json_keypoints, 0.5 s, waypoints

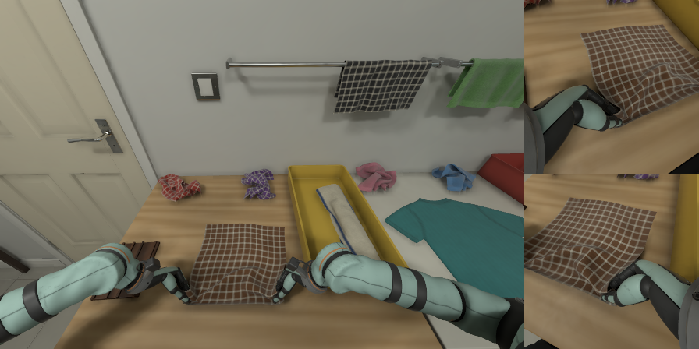R 348 -34 23, -45 62 -65, 82 0 -58, 0, tips 11 35 105, 18 40 105, 3 39 105. L 347 189 24, -45 -61 -65, -82 0 57, 0, tips 12 -35 105, 18 -42 106, 4 -37 105. Base. Head 0 30. Camera 161 1 562, 79 0 -62, 0 -100 0
{"right": {"points": [402.2, -108.3, 100.0, 339.7, -34.4, 28.4, 356.0, -34.5, 16.8], "thumb": [11.1, 35.0, 104.6], "index": [18.2, 39.7, 104.7], "middle": [2.9, 38.8, 105.3]}, "left": {"points": [401.1, 262.9, 102.2, 339.0, 189.1, 30.1, 355.4, 189.2, 18.6], "thumb": [12.4, -34.9, 105.0], "index": [18.2, -42.1, 105.5], "middle": [3.9, -37.1, 104.5]}, "base": [0.0, 0.0, 0.000], "head": [-0.001, 0.519]}

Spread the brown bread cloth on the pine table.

{"right": {"points": [393.8, -108.2, 99.9, 331.1, -34.4, 28.2, 347.5, -34.5, 16.7], "thumb": [15.4, 60.9, 91.6], "index": [15.4, 24.2, 96.5], "middle": [4.5, 30.1, 100.3]}, "left": {"points": [393.7, 262.6, 101.7, 331.5, 188.8, 29.7, 347.9, 188.9, 18.2], "thumb": [15.7, -61.4, 91.6], "index": [15.5, -23.5, 96.0], "middle": [4.1, -30.1, 100.2]}, "base": [0.0, 0.1, 0.000]}
